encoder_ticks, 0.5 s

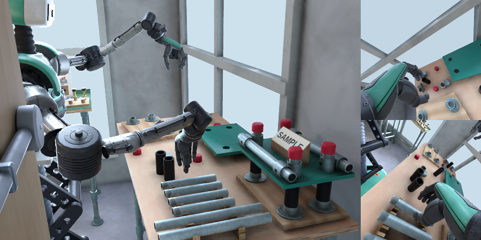R joints 53 62 -49 94 105 -77 -66, 462 -250 93, 0 0 -100, 4 100 0, 35, tips 15 22 124, 21 71 126, 4 72 125, -12 72 122, -27 74 110. L joints 88 47 -56 93 57 -95 45, 584 250 319, 0 0 -100, -98 -19 0, 43, tips 15 -18 124, 24 -76 125, 7 -76 125, -10 -41 66, -21 -39 60. Torso joints 293. Base. Camera 183 -1182 566, 27 91 -32, 96 -29 -3
2652,2750,1486,3115,3247,1167,1302,35,15,22,124,21,71,126,4,72,125,-12,72,122,-27,74,110,3047,2586,1411,3101,2698,971,2561,43,15,-18,124,24,-76,125,7,-76,125,-10,-41,66,-21,-39,60,293,0,0,2048

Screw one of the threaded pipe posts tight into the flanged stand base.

2633,2735,1454,3074,3240,1204,1253,34,15,22,125,21,72,126,4,72,126,-12,72,122,-27,74,110,3046,2586,1411,3101,2698,971,2561,43,15,-18,124,24,-76,125,7,-76,125,-10,-41,66,-22,-40,60,293,0,0,2048
